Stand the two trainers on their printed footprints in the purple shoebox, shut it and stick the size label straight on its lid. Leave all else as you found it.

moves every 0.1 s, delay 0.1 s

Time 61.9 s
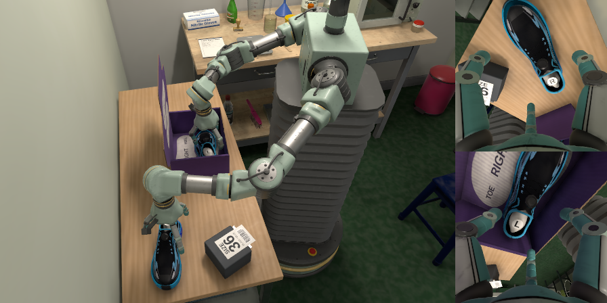C546 R480741499511599507598488518105t500439647i552530647m447530647e501686560 L452737395500600497400500501142t500579647i568460647m432460646e523678400

R501529501
R501522501
R501518501
R502512501
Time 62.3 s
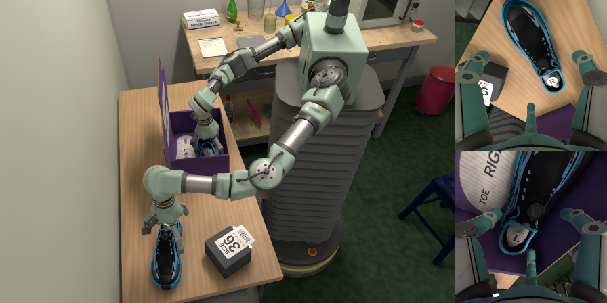C546 R479751499511599507598488518105t500439647i552530647m447530647e504692559 L452737395500600497400500501142t500579647i568460647m432460646e523678400

hold
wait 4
R501498502
R501497502
hold
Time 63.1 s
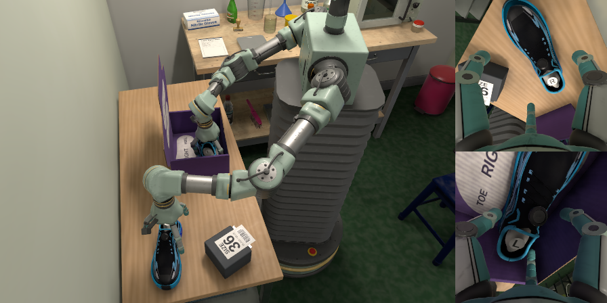C546 R480753499511599507598488518105t500439647i552530647m447530647e505693559 L452737395500600497400500501142t500579647i568460647m432460646e523678400

hold
hold
Rt500506500i497498500m504498500
Rt500514500i491494500m510494500
Ri491494500m510494500
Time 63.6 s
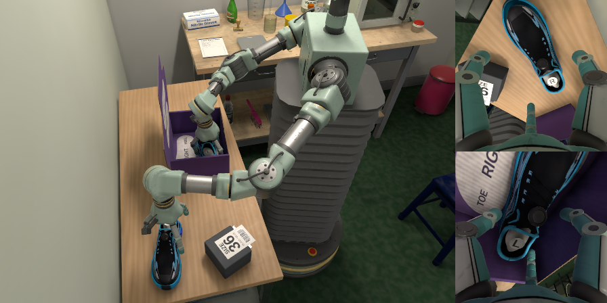C546 R479752499511599507598488518104t500440647i552530647m448530647e505693559 L452737395500600497400500501142t500579647i568460647m432460646e523678400

Ri490494500m510494500
Rt500491500i490495500m510494500
Ri490495500m510494500
Ri489494500m499501500
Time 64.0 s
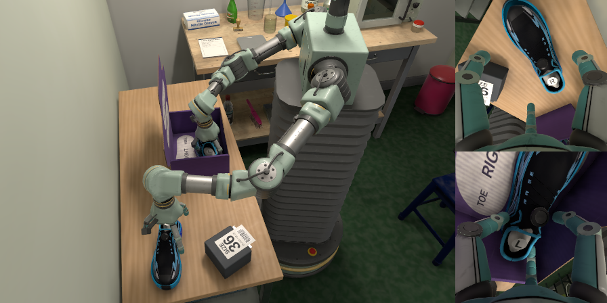C546 R479752499511599507598488518079t500450647i540523647m460523647e505693559 L452737395500600497400500501142t500579647i568460647m432460646e523678400

Rt500503499i498499499m502499499
Rt500512499i494496498m508496498
Rt500516499i490494497m515491497
Rt500502500i498499500m501499500
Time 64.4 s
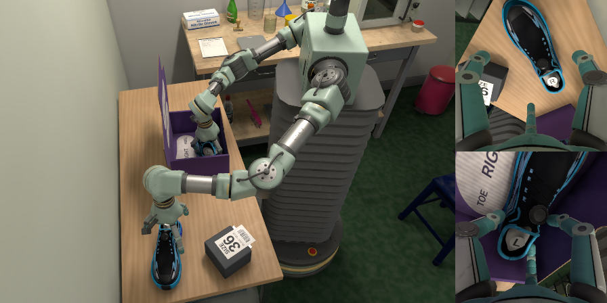C546 R479752499511599507598488518068t500449646i531518646m467520646e505693559 L452737395500600497400500501142t500579647i568460647m432460646e523678400

Ri499500501m502497501
Rt500502500i501501501m500498500
Rt500508500i494496499m507494499
Rt500513499i488493496m512492497
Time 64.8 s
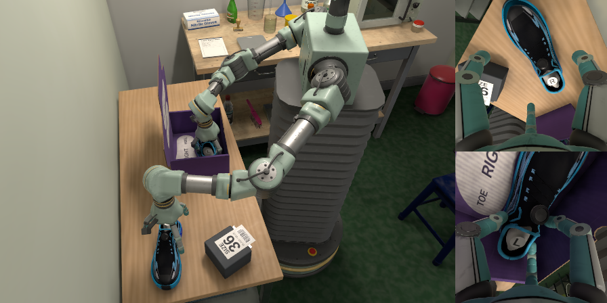C546 R479752499511599507598488518064t500450646i528517646m469520646e505693559 L452737395500600497400500501142t500579647i568460647m432460646e523678400

Rt500514499i488493496m513491496
R502499501t500514498i490494496m513489495
Rt500514498i493495498m511489496
hold
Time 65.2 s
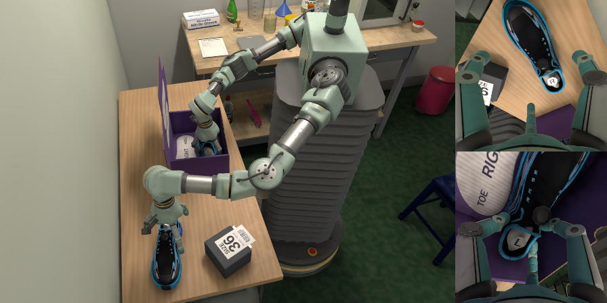C546 R479752499510599507598488518051t500454646i519512644m475519645e505693559 L452737395500600497400500501142t500579647i568460647m432460646e523678400

Rm508490497
hold
hold
Ri496494497
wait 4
Ri496493498m506490498
hold
hold
R502498502500501500500
R503498504
R505497507500502500500
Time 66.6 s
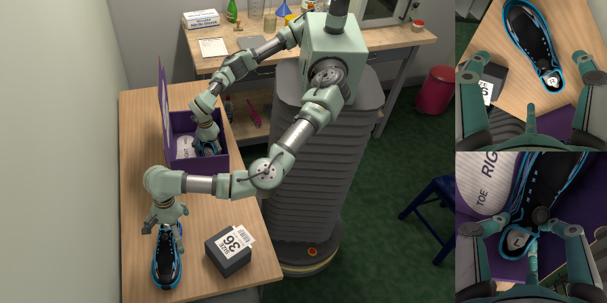C546 R480752499511599507598488518049t500454647i518511644m476518646e505693559 L452737395500600497400500501142t500579647i568460647m432460646e523678400

R506497509500503500500i497493497m505490497
R507498509500503500500e501505507
R507498509500503500500
R507499508500502500500
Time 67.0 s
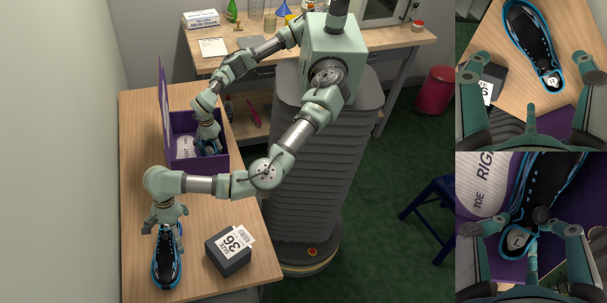C546 R481752502511599507598488515049t500454647i519511644m476517646e504694562 L452737395500600497400500501142t500579647i568460647m432460646e523678400

R505498506500502500500
R503499503
R502499502
hold
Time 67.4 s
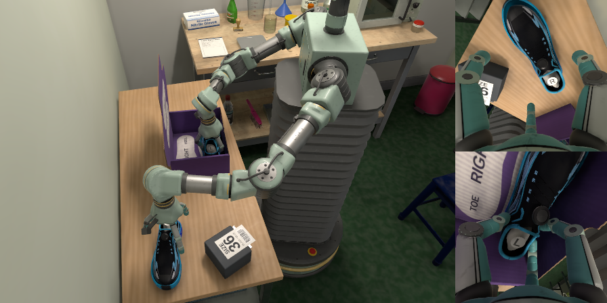C546 R482752503511599507598488513049t500454647i519511644m476517646e504695564 L452737395500600497400500501142t500579647i568460647m432460646e523678400

Ri498492498m504491498
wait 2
R499499501t500507499i499496499m502495499 L500508501500499500500t500492500i493504500m507505500
R498499501t500501500i499500500m500499500 L499519501t500488500i490506500m511506500e493506508
R497499500t500498500i501501500m499501500 L498533501501499500500t500489500i490506500m510506500e491512512
